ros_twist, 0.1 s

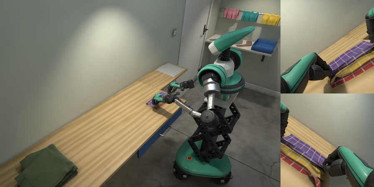R 397 111 911, 40 11 -91, 91 4 41, 0, tips 15 39 125, 23 50 125, 3 48 125, -12 47 122, -28 49 109. L 401 313 911, 40 -11 -91, -91 7 -41, 0, tips 15 -42 125, 23 -48 125, 4 -50 126, -12 -47 122, -28 -49 109. Base. Camera -323 1496 1924, 50 -66 -56, -79 -61 1

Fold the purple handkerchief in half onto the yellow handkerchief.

right_twist: {linear: {x: -0.038, y: 0.003, z: -0.031}, angular: {x: 0.00, y: -0.07, z: -0.04}}
right_gripper: {position: 0.000}
right_thumb: {thumb_x: 0.000, thumb_y: 0.000, thumb_z: 0.000}
right_index: {index_x: 0.000, index_y: 0.000, index_z: 0.000}
right_middle: {middle_x: 0.000, middle_y: 0.000, middle_z: 0.000}
right_ring: {ring_x: 0.000, ring_y: 0.000, ring_z: 0.000}
right_little: {little_x: 0.000, little_y: 0.000, little_z: 0.000}
left_twist: {linear: {x: -0.039, y: -0.001, z: -0.034}, angular: {x: -0.04, y: -0.07, z: 0.00}}
left_gripper: {position: 0.000}
left_thumb: {thumb_x: 0.000, thumb_y: 0.000, thumb_z: 0.000}
left_index: {index_x: 0.000, index_y: 0.000, index_z: 0.000}
left_middle: {middle_x: 0.000, middle_y: 0.000, middle_z: 0.000}
left_ring: {ring_x: 0.000, ring_y: 0.000, ring_z: 0.000}
left_little: {little_x: 0.000, little_y: 0.000, little_z: 0.000}
cmd_vel: {linear: {x: 0.000, y: 0.000}, angular: {z: 0.00}}
